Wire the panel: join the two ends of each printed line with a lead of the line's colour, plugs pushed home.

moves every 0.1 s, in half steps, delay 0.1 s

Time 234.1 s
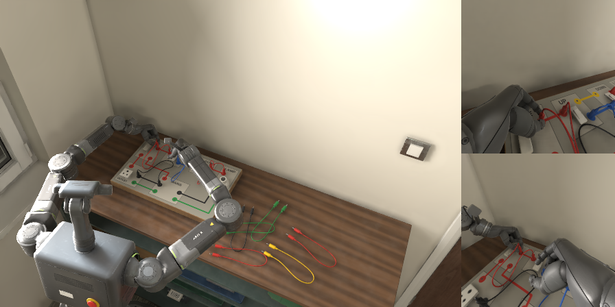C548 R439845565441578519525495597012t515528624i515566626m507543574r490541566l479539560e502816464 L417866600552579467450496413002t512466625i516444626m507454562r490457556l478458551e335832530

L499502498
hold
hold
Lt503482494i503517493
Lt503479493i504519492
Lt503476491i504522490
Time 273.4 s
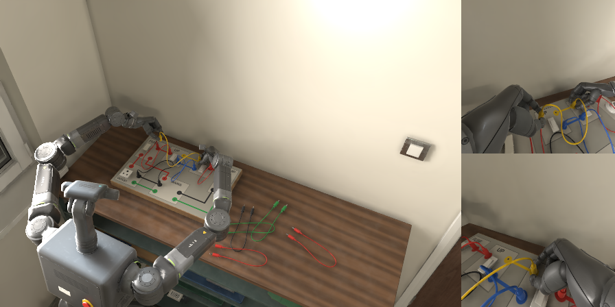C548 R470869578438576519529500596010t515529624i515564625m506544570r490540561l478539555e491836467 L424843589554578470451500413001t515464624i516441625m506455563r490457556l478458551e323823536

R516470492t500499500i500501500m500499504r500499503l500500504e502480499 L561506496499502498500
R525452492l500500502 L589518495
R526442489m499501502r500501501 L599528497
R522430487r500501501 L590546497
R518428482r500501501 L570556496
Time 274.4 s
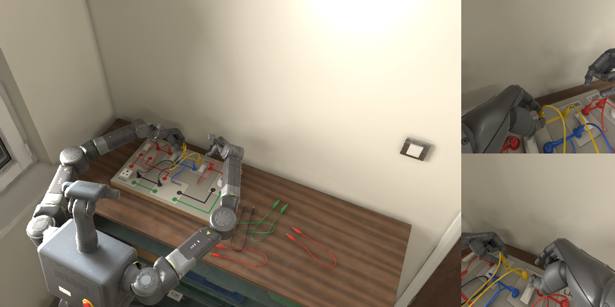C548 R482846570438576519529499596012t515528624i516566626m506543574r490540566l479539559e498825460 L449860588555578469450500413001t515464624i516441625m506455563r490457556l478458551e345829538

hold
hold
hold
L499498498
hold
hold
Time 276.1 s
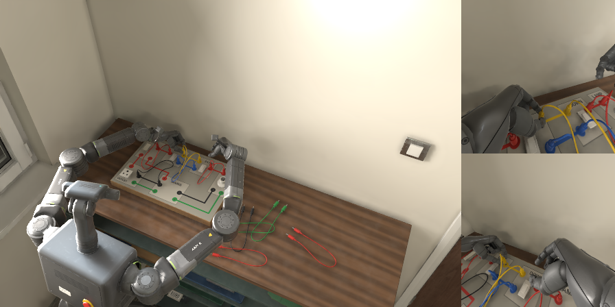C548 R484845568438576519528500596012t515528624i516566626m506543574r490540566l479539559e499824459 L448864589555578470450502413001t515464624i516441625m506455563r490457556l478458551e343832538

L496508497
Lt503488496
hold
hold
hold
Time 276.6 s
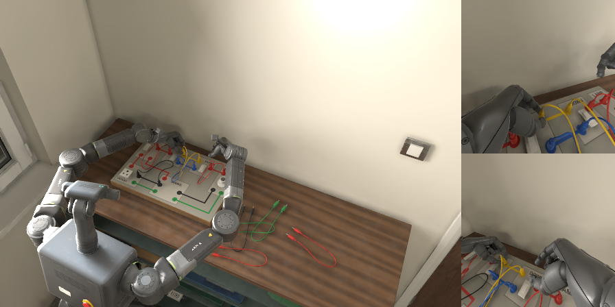C548 R484845568438576519528500596012t515528624i516566626m506543574r490540566l479539559e499824459 L448866589555578470450502413001t516464624i516441625m506455563r490457556l478458551e343833538

hold
L498512496
L498524496
L498528496t500486495i502513495
L498526496t499484494i502516494
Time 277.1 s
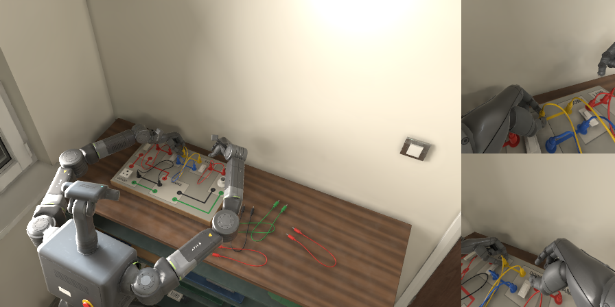C548 R484845568438576519528499596012t515528624i516566626m506543574r490540566l479539559e499825459 L448868588556578471450503413000t518463624i516441625m506455563r490457556l478458551e343834538

L499520498t498481493i503519493
L498522496t499479492i504521491
L498522496t499477490i505524489
Lt498475488i504527487
Lt498475489
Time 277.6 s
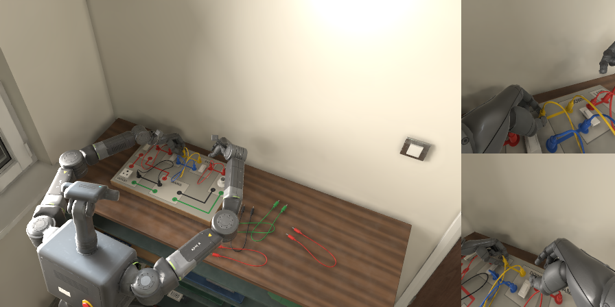C548 R484845568438576519528500596012t515528624i516566626m506543574r490540566l479539559e499825459 L448868589557577471450504413000t519462624i516442625m506455563r490457556l478458551e343835538

Lt497475489i505526488
hold
hold
L498508496
L499500498t497481492i503520491
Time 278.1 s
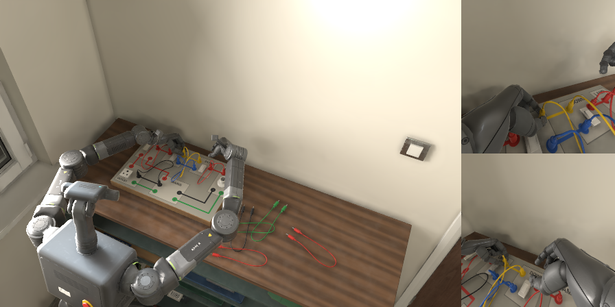C548 R484845568438576519528500596012t515528624i516566626m506543574r490540566l479539559e499825459 L448868589556577471450503413000t519462624i516442625m506455563r490457556l478458551e343835538

L499498498t499493498i501507498
Lt501500500i501500500
Lt500501500i500499500
Lt500501500i500498500
Lt500502500i500498500
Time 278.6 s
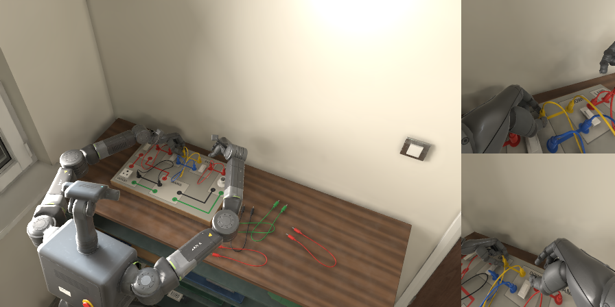C548 R484845568438576519528500596012t515528624i516566626m506543574r490540566l479539559e499825459 L448868589555578470450502413003t519465624i516439625m506455563r490457556l478458551e343834538

hold
hold
Lt499502500m500500502r500501501l500501501
Lt497502500i499500500m500500504r500500503
L499496498t497502500i499499500m500501504r500501504l500501504
L501488497t497502500m500503505r500501503l502502505
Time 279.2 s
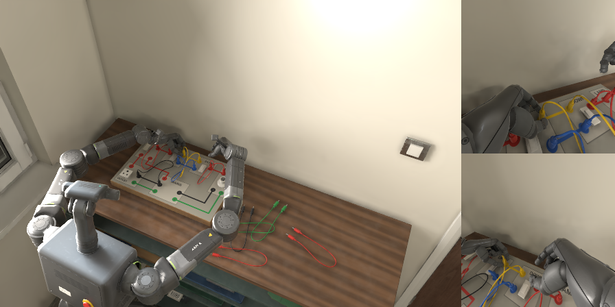C548 R484845568438576519528499596012t515528624i516566626m506543574r490540566l479539559e499824459 L448868589555578470450502413006t518468624i516438625m507455566r490457558l477459552e343834538

L503480496m500502505r500502506l501501506
L503474496m500500503
L503476496m500500502r500501504l500500503
Lm500500502
Lr500500501
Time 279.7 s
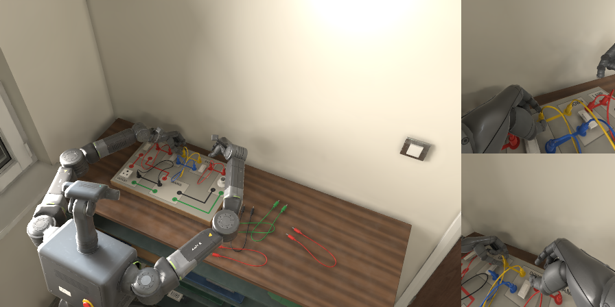C548 R484845568438576519528499596012t515528624i516566626m506543574r490540566l479539559e499824459 L449864589555578470450502413007t516469624i515437625m507458571r490459565l478461559e344832538

Lm500499502r500500501
hold
Lm500499502
hold
hold
L498496496
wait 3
L499498498
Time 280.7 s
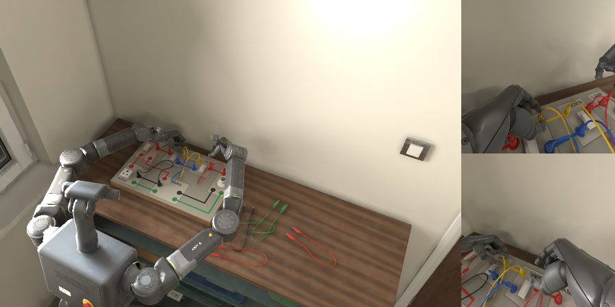C548 R484845568438576519528500596012t515528624i516566626m506543574r490540566l479539559e499824459 L449864589555578470450502413008t515469624i515437625m507457574r490460566l478461559e344832538

L500500500t499498500i500503500
Lt499496500i500505500
Lt500496500i501505500
Lt500496500i500505500
Lt500496500i500503500
Lt501492498i502509497m500500499r500500499
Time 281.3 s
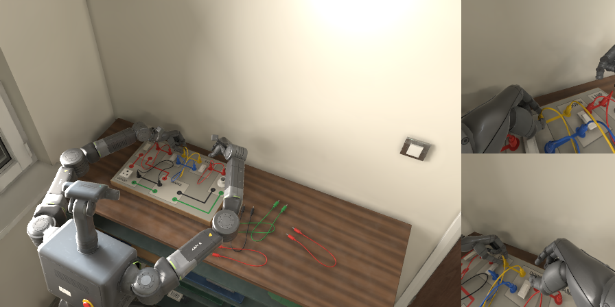C548 R484845568438576519528500596012t515528624i516566626m506543574r490540566l479539559e499824459 L449864589555578470450502413001t515465624i516442626m507457574r490460566l478461559e344832538

Lt501494498i501507497m500500497r500500497l501500498
L498502496t500493498i501508498
L496504497500498500500t500492498i501508498m500500497r500500497l501500497
L496508496500488500500t501490497i502509497m500500497r500500497e493490499
L496514496500480500500i502510496m500500497l500500498e489482501
L496518497500494500500m500500497r500500497l500500498
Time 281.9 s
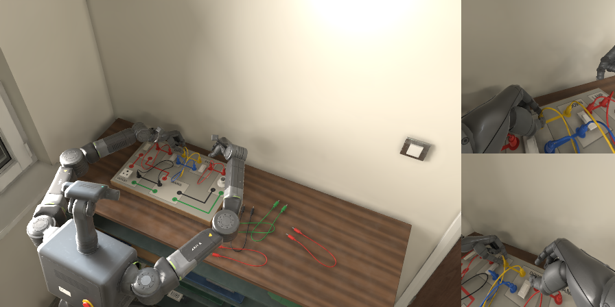C548 R484845568438576519528500596012t515528624i516566626m506543574r490540566l479539559e499824459 L449864589557578473454503411000t516463624i517444625m507456570r490460562l479461556e342830538

L498522501499516503500t500491497m500500497l500499498
L499524503499532503500m500500497r500499497l500499498
L501524502499530503500i501509497m500499498
L498526496499508503500t497493498i500506499r500499500
L497524495499486503500t498493498i500507498m500500501l500500501
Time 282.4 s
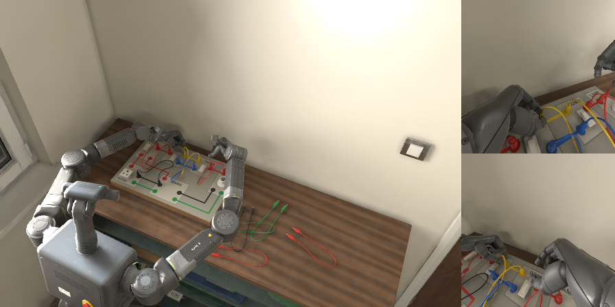C548 R484845568438576519528500596012t515528624i516566626m506543574r490540566l479539559e499825459 L449865589554577466443504418000t518464624i517445625m507456565r490459558l478460553e347835537

L496524493499482503500m500500502r500500502
Lm500500503l500500502
L497526495498498505500
hold
hold
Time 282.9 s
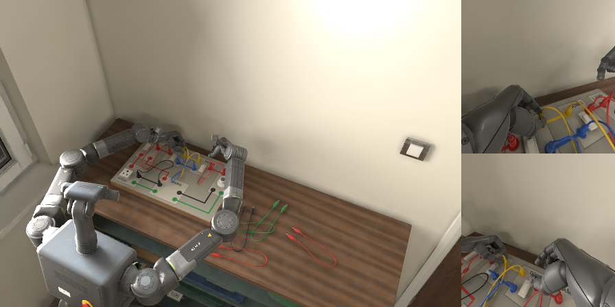C548 R484845568438576519528500596012t515528624i516566626m506543574r490540566l479539559e499825459 L449865589557577471451504413000t517464624i516445625m507456568r490459560l478460555e344833538

hold
L496526496498488505500m500500499
L495528494498478505500e488478499
L496528493498492505500e495490498
L498526496498514505500
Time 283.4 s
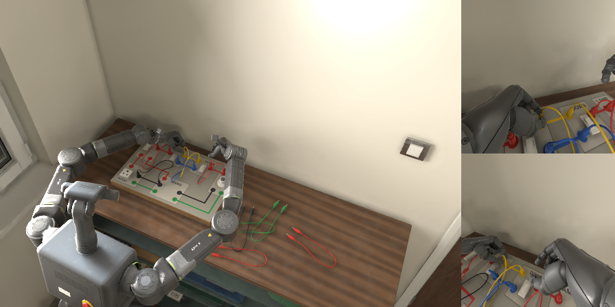C548 R484845568438576519528499596012t515528624i516566626m506543574r490540566l479539559e499824459 L449865589559577476458504409000t517464624i516445625m507456568r490459560l478460555e342830538

L500528500498532505500
L500526500500534504500
L498526496499512503500
L496526493497488504500
L496526491497482504500
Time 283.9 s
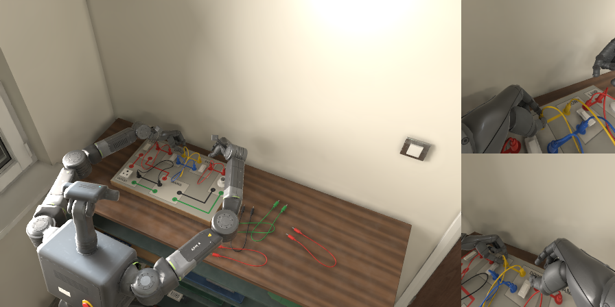C548 R484845568438576519528499596012t515528624i516566626m506543574r490540566l479539559e499825459 L449865589556577468447504415000t518465624i516445625m507456568r490459560l478460555e345834538

hold
hold
hold
L498512496
L498500496t499494498i501505498
L499498498t499498500i500502500
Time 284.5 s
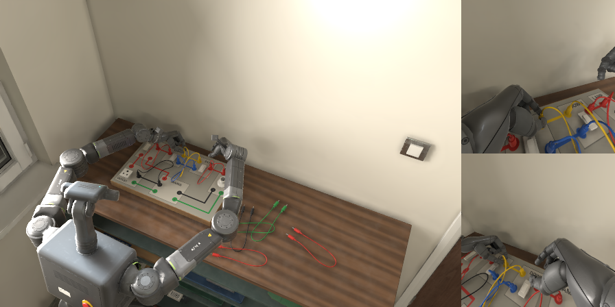C548 R484845568438576519528500596012t515528624i516566626m506543574r490540566l479539559e499825459 L449865589557577470451503413000t517465624i516445625m507456568r490459560l478460555e344832538

Lt500501500i500499500
L498500496501500502500t501501500i500498500
Lt501501500i500497500
Lt500502500i499497500
Lt500505500i499495500
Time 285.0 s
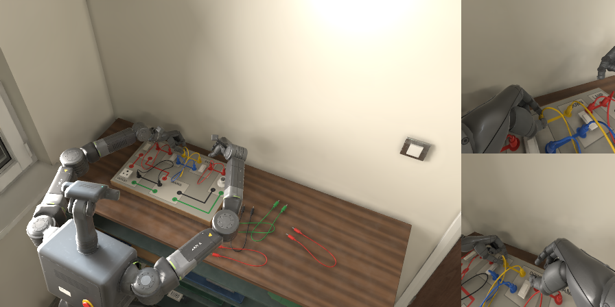C548 R484845568438576519528499596012t515528624i516566626m506543574r490540566l479539559e499824459 L449865589556578470450502413002t518467625i516443625m507456568r490459560l478460555e344832538

Lt500504500i499495500
Lt500501500
Lt499499500m500500502r500500502l500500502
Lt498499499i500499500m500501504r500500503
L498494496i500499500r500500503
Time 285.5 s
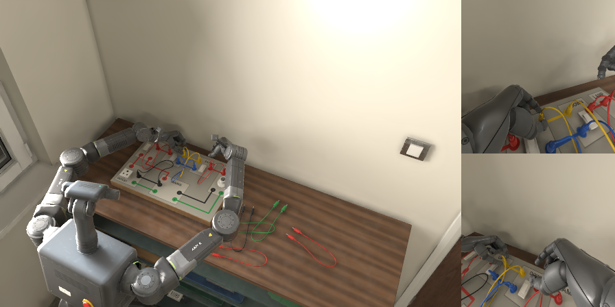C548 R484845568438576519528499596012t515528624i516566626m506543574r490540566l479539559e499824459 L449865589555578470450502413008t517469625i515438625m507456569r490459562l478460556e344832538

L497492495m499501504l500500502
Lt499500500m499500502r500500502
Lm500500502
Lr500500502
Lr500501502l501501501
hold
L500498496
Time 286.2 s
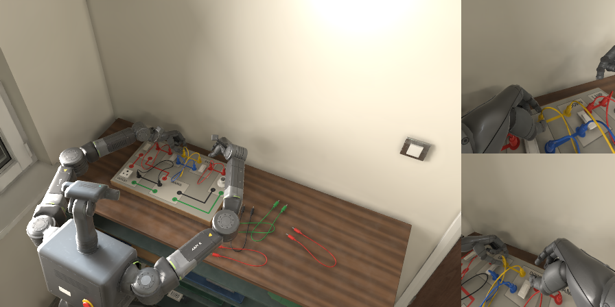C548 R484845568438576519528500596012t515528624i516566626m506543574r490540566l479539559e499824459 L449864589555578470450502413007t515469624i516437625m507457574r490460566l479461559e344831538

L503498496
Lt500496500i500504500
hold
Li500504500
Lt500497500i501504500
Lt499497500i500503500
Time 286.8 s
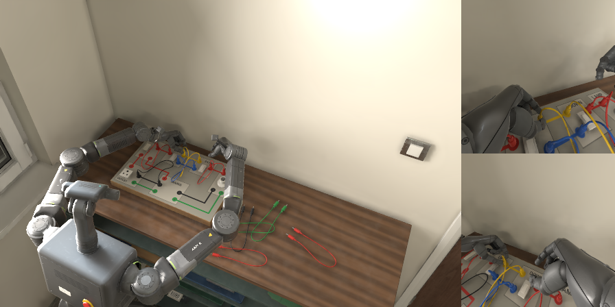C548 R484845568438576519528500596012t515528624i516566626m506543574r490540566l479539559e499824459 L449864589555578470450502413002t515466624i516441625m507457574r490460566l479461559e344831538

Lt500499500
Lt501491497i502510497m500500499r500500498l500500499
Lt501486495i502514494m500500497r500500497l500500497
Lt501491497i502510496l501500497
L496502497t500491497m500500497r500500497
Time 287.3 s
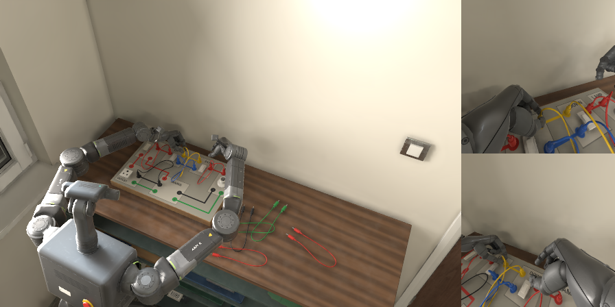C548 R484845568438576519528500596012t515528624i516566626m506543574r490540566l479539559e499824459 L449864589555578470450502413000t516462623i516446624m507457572r490460564l479461557e344831538

L496506497500494500500m500500497r500500497l501499498
L496510496500482500500t500490497i501510497m500500497l500500498e491484500
L496516496500486500500t501487496i502513495m500500497r500500497l500500498e494488501
L497520499501506502500t501484494i503516493m500500497l500500498
L499524503499526503500t501483494i503517493m500500497r500500497l500499498
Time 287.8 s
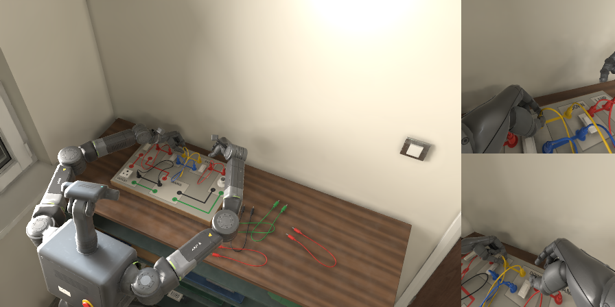C548 R484845568438576519528499596012t515528624i516566626m506543574r490540566l479539559e499824459 L449864588558577474457503410000t517461623i517445625m507457567r491460560l479460554e343829538

L502526504499534503500t500483493i502518492m500500497l500499498
L500524500499520503500t499482493i500519492m500499498r499499498
L496526497499494503500m500499498l500499499
L495526494499482503500t499483493i503517492m500499499l500499499
L495526494499486503500t498484494i501516493m500499499r500499499
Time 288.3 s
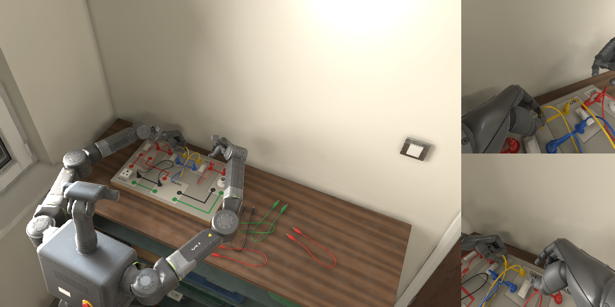C548 R484845568438576519528500596012t515528624i516566626m506543574r490540566l479539559e499825459 L449865589555577468447503415000t519461623i518446625m507456563r490459557l478459552e345833538

Lt498486495i501514494
Lr500499499
Lt498487495i502513495r500498499
L498516496i500512495
L500508496501500502500t497488496
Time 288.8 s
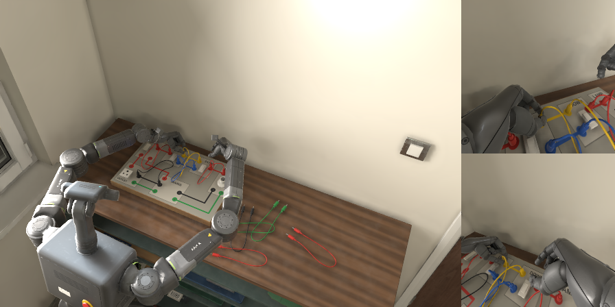C548 R484845568438576519528500596012t515528624i516566626m506543574r490540566l479539559e499825459 L449866589557577470450503413000t519462624i517446625m507455563r490458556l478458551e344832538

L498500496500500500500
L498498496t498492497i501507497m500500502r500501502l500501501
Lt498501500i500498500m500501505r500501504l500501503
Lt498507501i499492501m500503508r500503507l501503506
Lt498507501i499491501m499501508r500502507l501502507
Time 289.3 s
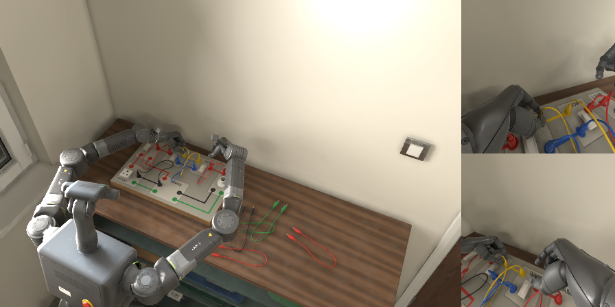C548 R484845568438576519528500596012t515528624i516566626m506543574r490540566l479539559e499824459 L449865589557577470450503413000t517463624i516444625m507456566r490458559l478460553e344832538

Lt498507501i499491501r500501505
Lt499503500i500497500m500499503
Lm500500502r500500502
R501496497t500497501i499503500 L497496499t500501500i500499500
R511484495t500493501i499507500 L488484504t500507500i499493500
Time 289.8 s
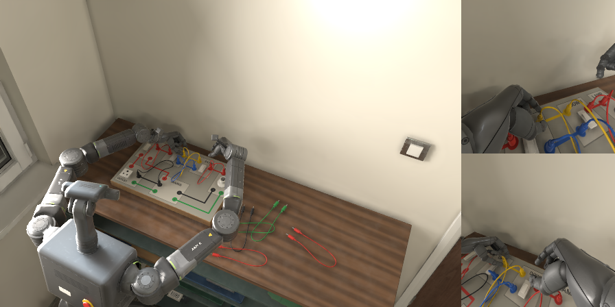C548 R484845568438576519528500596013t515527624i515566626m506543574r490540566l479539559e499824459 L449865589557577470450503413009t515470625i516436625m506457574r490460566l479461559e344832538

R522468491t500493500 L478470509t500509500i499491500
R536448487 L465450515
R539438485 L457438517i500496500e484474499
R528454488 L451428522e483468497
R515476490t500504500i500496500 L449426523t500497500i500501500
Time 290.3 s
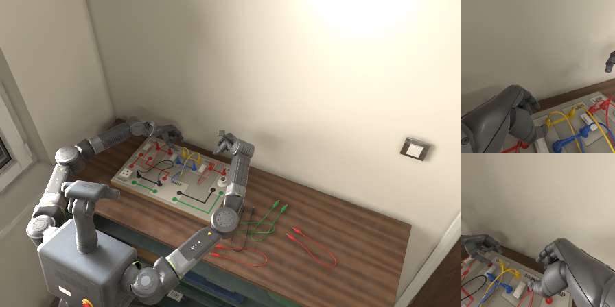C548 R491834566438576519528499596022t515521624i515573626m506544574r490540566l479539559e497819460 L441855593557577470450503413022t515479625i515427626m506457574r490460566l479461559e339827538

R527492482t500505500i500494500 L456428520t500492499i500506499m500500499r500500499
R549488469t500505500i500494500 L466432513t500498500i500503500m500500501r499500500
R568486457t500504500e513490482 L460442513m500500501
R569490454t501506499i501492498m500500499 L446450518m500500501
R546494468t500501500i500499500m501500500 L434466524
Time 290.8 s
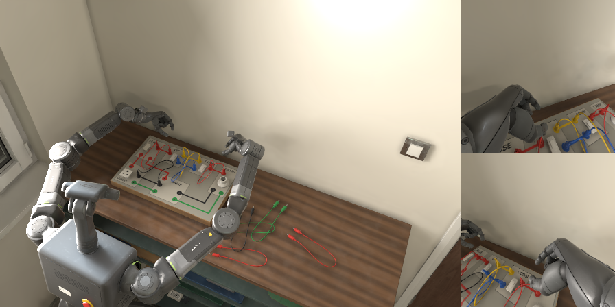C548 R503832559438576519529499596012t515528624i515565625m506543574r490540566l479539559e500818456 L431840598557577470450503413018t515476624i515430626m506457575r490460566l479461559e336822537

Rt500504499i500495499 L436476523r501500500
R499500498t501510497i501490497m500500497r500501498l500500498 L457490517
R497498499t500499500i500502500m499500500r500500501l501500500 L480496505
Rt500496501l500500501
Ri499508502m500500502 L500496496
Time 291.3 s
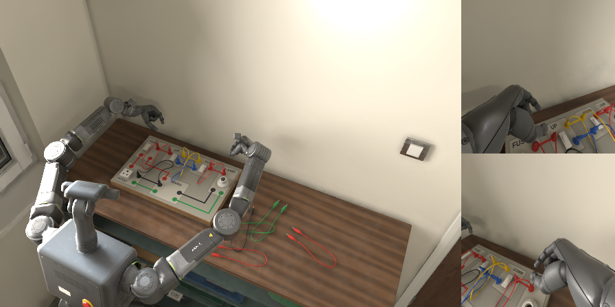C548 R505832558438576519528500596008t515530623i516563625m506543573r490540566l479539559e500818456 L422837601557577470450503413018t515476625i515430626m506457575r491460566l479461559e333821537

hold
hold
B500498500
B499494502
B498487504
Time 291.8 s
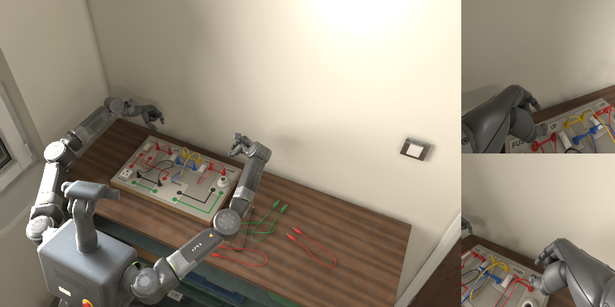C548 R505832558438576519528500596012t515528624i515565625m506543574r490540566l478539560e501818455 L423837601557577470450503413018t515476625i515430626m506457575r491460566l479461559e333821536

B497479505
B497471507
B496464509
B495458511
B494452512
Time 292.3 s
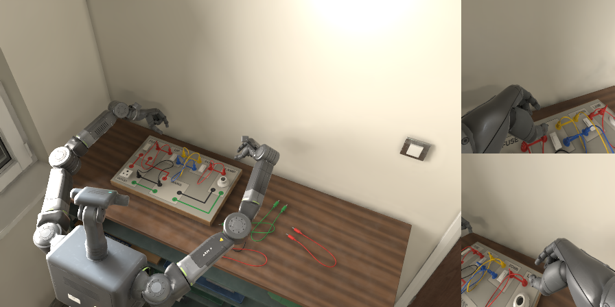C548 R515832553438576517526500597012t515528624i515565625m506543574r490540566l478539560e513818450 L431837594557577472453503412018t515476625i515430626m506457575r491460566l479461559e343821527

B494447513
B494441514
L503498496 B493437516
B493433517
B492430518
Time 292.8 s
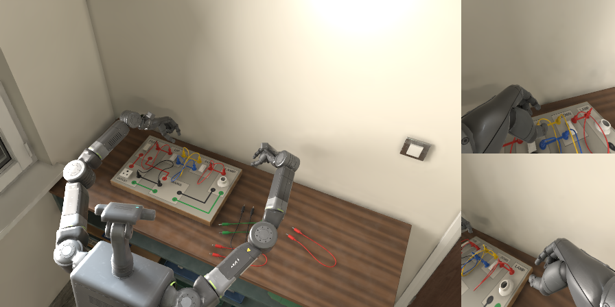C548 R533832543437576514520500598012t515528624i515565625m506543574r490540566l478539560e536818441 L447837580559577475457503410018t515476625i515430626m506457575r491460566l479461559e363821508

B492427518
B492426519
B492424519
B492424519
B492424519
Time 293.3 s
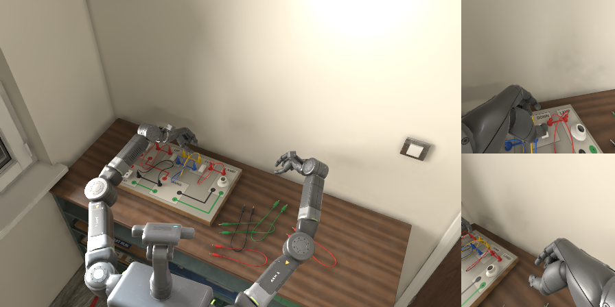C548 R557832533436576509514499599012t515528624i515565625m506543574r490540566l478539560e567818431 L468837564560577479464503407018t515476625i515430626m506457575r491460566l479461559e389821487

B492426518
B492428518
B492431517
B493435517
B493439515
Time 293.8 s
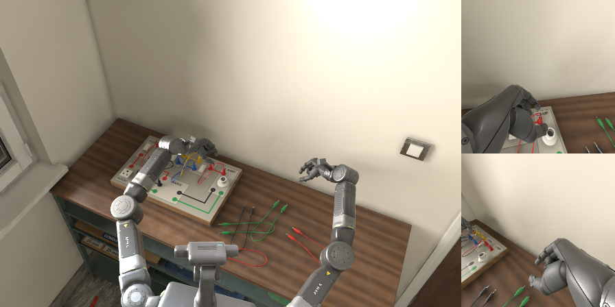C548 R580832524435576505508499600012t515528624i515565625m506543574r490540566l478539560e596818424 L490837549561577483469503405018t515476625i515430626m506457575r491460566l479461559e416821468

B494444514
B494448513
B495454512
B495461510
B496468508
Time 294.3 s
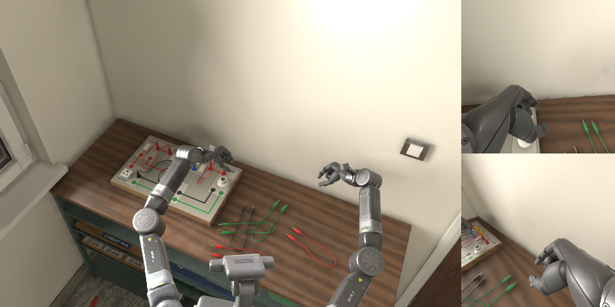C548 R597832519435576502503499600012t515528624i515565625m506543574r490540566l478539560e617818420 L506837540562577485474503404018t515476625i515430626m506457575r491460566l479461559e435821456

B497474507
B498481505
B499489503
hold
hold
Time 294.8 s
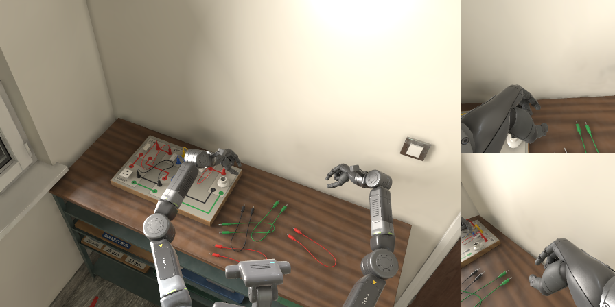C548 R602832518435576502502499600012t515528624i515565625m506543574r490540566l478539560e624818418 L511837538562577486475503403018t515476625i515430626m506457575r491460566l479461559e441821452

R487498491502486490500 L507500461
R483500484503474483500 L521502422500498500500
R479500479504464478500 L531504388498498501500
R478500478504464478500 L531506384497496499500e433490464
R476502479506464477500 L534510385497498499500e441488463
